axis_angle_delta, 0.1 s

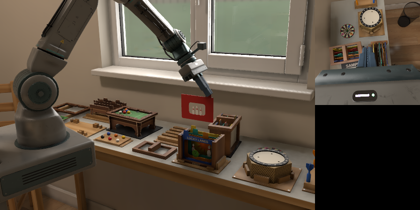R 595 -211 254, 18 -58 -79, -96 -27 -2, 1. Base. Camera -315 -993 578, 62 73 -29, 75 -66 -3

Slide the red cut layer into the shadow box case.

position: -1.9 -3.9 -0.6; rotation: -0.23 0.97 -0.08 1.1; gripper: 0.0
base: 0.0 0.0 0.0
